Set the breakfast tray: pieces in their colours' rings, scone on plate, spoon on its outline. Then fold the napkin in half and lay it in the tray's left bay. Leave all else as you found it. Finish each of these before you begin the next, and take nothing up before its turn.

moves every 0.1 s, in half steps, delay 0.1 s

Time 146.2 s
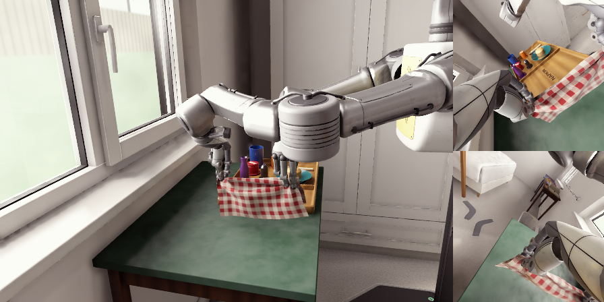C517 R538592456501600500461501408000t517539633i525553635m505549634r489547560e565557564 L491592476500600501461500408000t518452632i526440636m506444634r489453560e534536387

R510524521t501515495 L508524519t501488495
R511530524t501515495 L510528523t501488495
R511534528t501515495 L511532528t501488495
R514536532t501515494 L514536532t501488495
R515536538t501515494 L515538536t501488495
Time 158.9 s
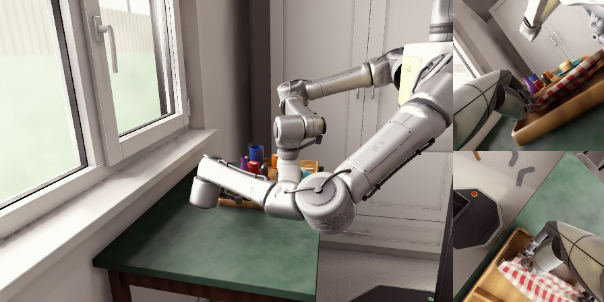C517 R548615489520576561479564427000t517540633i525553635m505549635r489547560e561546561 L499616503520577561479564427000t518453632i526440636m507445635r489453560e546579401

Rt501515495 Lt501486494
Rt501515495 Lt501486494
R502498500t501515494 Lt501486494
R502490500t501515494 L500490500t501486494
R502480498t501515495 L502480498t501486494
R501470496t501515495 L501468496t501486494
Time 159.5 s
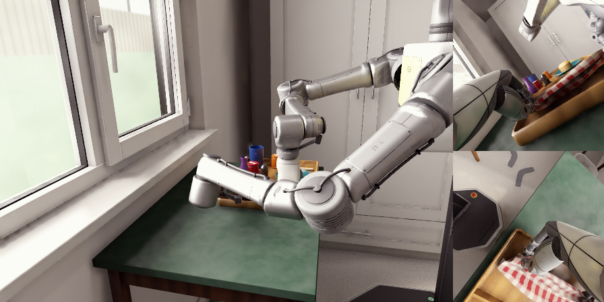C517 R548614488520577561479564426000t517539633i525553635m505549635r489547560e561545561 L499615503520577561478564427000t518453632i526440636m507445635r489453560e546579400

R501462492t501515495 L501460492t501486494e490480488
R500454488496500503500t501515495 L499452486496500503500t501486494e486468480
R499448482491500506500t501515494 L498446480491500506500t501486494
R495448471485500507500t501515494 L495440471485500507500t501486494
R492450459483500509500t501515495 L492440459483498509500t501486494
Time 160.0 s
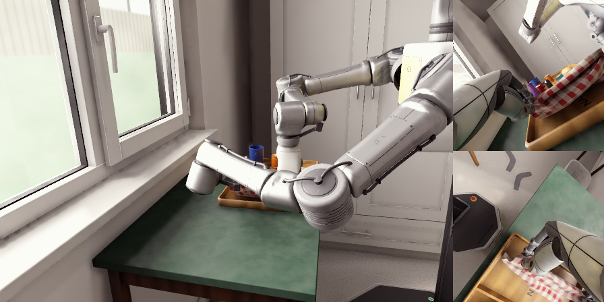C517 R547603484518580557477560423000t517540633i525553635m505549635r489547560e559540561 L498603499518580557477560424000t518453632i526440636m507445635r489453560e543569392

R489458449482500512500t501515495 L488448445482498512500t501486494
R487470439480498512500t501515495e496498480 L486460437480500512500t501486494
R486484433478498512500t501515495e498508476 L486472433477500510500t501486494
R485494432478498512500t501515495e499518474 L485482432477498510500t501486494
R487498431478498512500t501515494e499520474 L485486432478498512500t501486494
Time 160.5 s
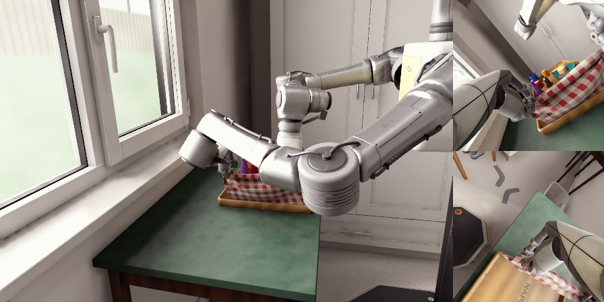C517 R543595468508590542473542414000t517540633i525553635m505549635r489547560e558540555 L494593482508591541473542414000t518453632i526440636m507445635r489453560e543555380

R485500432478500512500t501515494e501524473 L485488430478500512500t501486494
R485500432476500513500t501515495 L485488432478500512500t501486494
R485502432476498513500t501515495 L485490432478498512500t501486494e505460475
R487502431478498512500t501515495 L488490433479498510500t501486494e507460474
R486502433482498512500t501515495 L486490433481500510500t501486494
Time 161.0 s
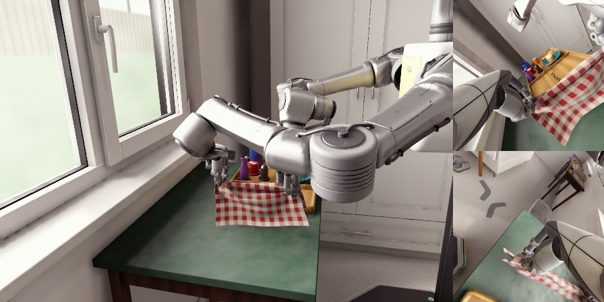C517 R538595450499597525470523407000t517539633i525553635m505549634r489547560e558544548 L489591464498597524470523407000t518453632i526440636m507445635r489453560e545547373

R486502437484500511500t501515495 L487492439483500509500t501486494
R488500445487500508500t501515495 L488494447487498506500t501486494
R492500455t501515495 L492494455492500503500t501486494
R493500461496500503500t501515494 L493496463t501486494
R495498471t501515494e501494471 L495498471t501486494
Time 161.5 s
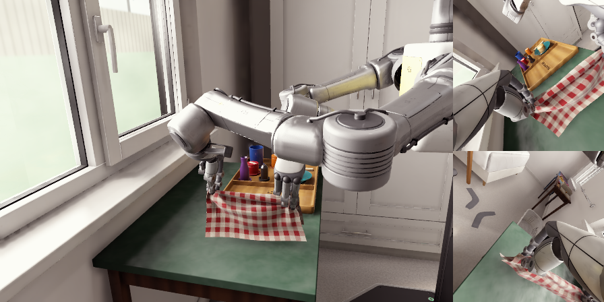C517 R533596432492599513470510405000t517539633i525553635m505549634r489547560e559549536 L485589447491599512470509405000t518453632i526440636m507445635r489453560e549540366

R496498480t501515495e496480480 L496498480t501486494
R501502494t501515495e494478491 L499500494t501486494
R503506506502500500500t501515495e496484501 L503506508502500498500t501486494
R507508515502500498500t501515495e497492507 L505512517504500497500t501486494
R508512521503500495500t501515495 L508518519504500497500t501486494
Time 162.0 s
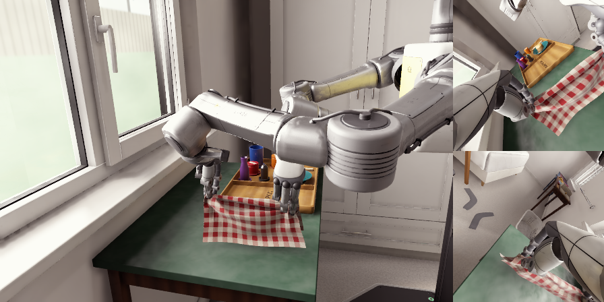C517 R533597429492599513470510405000t517539633i525553635m505549634r489547560e558544534 L484591444492599513470510405000t518453632i526440636m507445635r489453560e549541366

R508514523505500493500t501515495 L508522521505500495500t501486494
R509516525507500493500t501515495 L507524525507500493500t501486494
R509516527507500493500t501515494 L507524529507500493500t501486494
R509516529507502493500t501515494 L509522529507500495500t501486494
R509514529507502493500t501515494 L509522529507500495500t501486494
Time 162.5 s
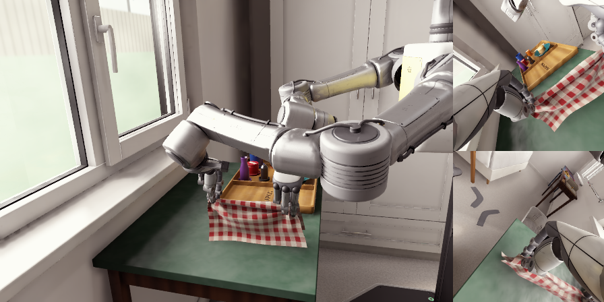C517 R534601435497598518471516406000t517539633i525553635m505549634r489547560e558545537 L485597450497598518470516406000t518453632i526440636m507445635r489453560e547546369

R509512529507500495500t501515495 L509520527505500495500t501486494
R509510525505500495500t501515495 L509516525505502495500t501486494
R508508521505500495500t501515495 L508512523505502495500t501486494
R507506517t501515495 L508510519t501486494
R506504513504500497500t501515495 L505506513502500498500t501486494
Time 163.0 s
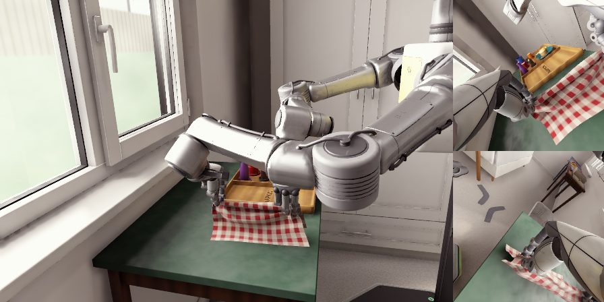C517 R536605442503597523471523407000t517539633i525553635m505549634r489547560e558545541 L487603457503597524470523407000t518453632i526440636m507445635r489453560e546552374

Rt501515495 L503502508t501486494e497500507
R503498504t501515495 Lt501486494
R502498502t501515495 Lt501486494
Rt501515494 Lt501486494
Rt501515494 Lt501486494
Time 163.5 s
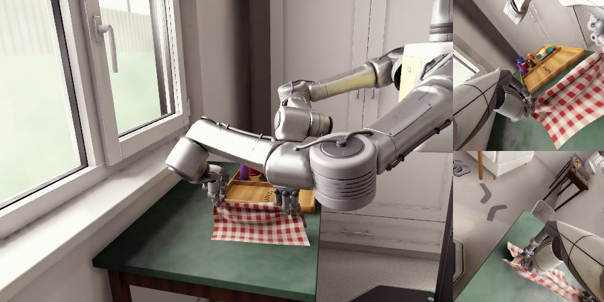C517 R537606444504597524471525407000t517539633i525553635m505549634r489547560e558545541 L488604458504597524471524408000t518453632i526440636m507445635r489453560e546552374

Rt501515494 Lt501486494
Rt501515495 Lt501486494
Rt501515495 Lt501486494
Rt501515495 Lt501486494
R502500498t501515495 L502500498502500500500t501486494
R501502494504500499500t501515495 L501502494504500499500t501486494
R500506488508500499500t501515495 L500506490508500499500t501486494
R497506484509502496500t501515495 L497508486509500496500t501486494
R499508484511502496500t501515495e500486457 L497510484511500496500t501486494
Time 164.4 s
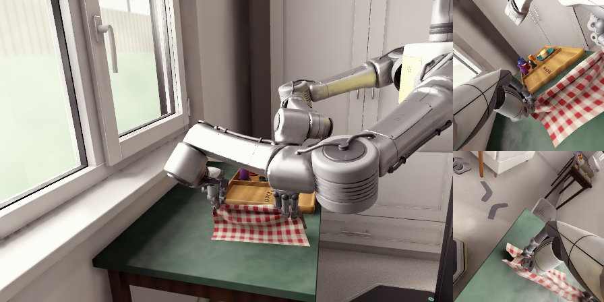C517 R536607441506595529471530409000t517540633i525553635m505549634r489547560e558544536 L487605456506596529471529409000t518453632i526440636m507445635r489453560e547554374

R497510486511500496500t501515494e499478453 L497512484511500496500t501486494
R497512486511500496500t501515494e500472453 L497514486511500496500t501486494
R500512488511500496500t501515494e501476451 L500514488511500496500t501486494
R498512488511500496500t501515495e505484452 L500516488511500496500t501486494
R498512488509500496500t501515495e506484454 L498514488511500496500t501486494
